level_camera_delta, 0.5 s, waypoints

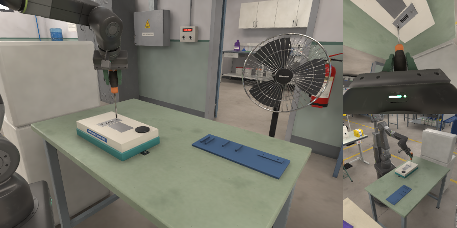R -214 154 800, -11 85 52, -98 -1 -18, 32. Base. Camera 371, 0 33 94, 100 -1 0

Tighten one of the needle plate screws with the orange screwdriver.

R500508500500500500468
